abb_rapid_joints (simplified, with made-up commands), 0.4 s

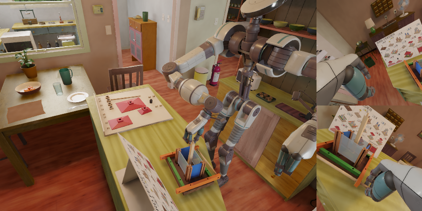R joints 76 10 -93 105 28 -96 100, 557 192 45, 1 1 -100, 99 -10 1, 3, tips 22 46 153, 33 70 155, 9 70 154. L joints 110 93 -89 105 -103 66 -154, 580 633 347, 0 0 -100, -98 -20 0, 15, tips 21 -33 153, 23 -83 155, 8 -54 93. Torso joints 553. Base. Camera 1108 766 822, -40 -72 -56, -88 47 2
T_ROB_R: MoveAbsJ [75.6,10.4,-92.6,105.4,27.7,-96.3,99.6], v10, fine, tool0;
T_ROB_R: g_MoveTo 3.4;
T_ROB_R: Set_thumb [21.8,46.1,152.7];
T_ROB_R: Set_index [33.2,69.9,154.7];
T_ROB_R: Set_middle [9.2,70.0,154.4];
T_ROB_L: MoveAbsJ [109.9,92.8,-88.7,105.3,-103.3,66.4,-153.7], v10, fine, tool0;
T_ROB_L: g_MoveTo 15.0;
T_ROB_L: Set_thumb [21.4,-33.0,153.3];
T_ROB_L: Set_index [23.1,-82.9,155.0];
T_ROB_L: Set_middle [8.2,-53.9,93.1];
Set_torso [552.9];
Set_base [0.0,0.0,0.0];

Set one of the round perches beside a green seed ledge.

T_ROB_R: MoveAbsJ [75.4,8.9,-92.3,104.0,27.6,-96.9,99.9], v30, fine, tool0;
T_ROB_R: g_MoveTo 0.0;
T_ROB_R: Set_thumb [24.0,66.2,145.1];
T_ROB_R: Set_index [31.3,59.6,150.9];
T_ROB_R: Set_middle [8.2,59.5,149.5];
T_ROB_L: g_MoveTo 14.6;
T_ROB_L: Set_thumb [21.3,-33.4,153.3];
T_ROB_L: Set_index [22.8,-81.9,154.9];
T_ROB_L: Set_middle [8.1,-54.0,93.3];
Set_base [-0.1,0.1,0.0];
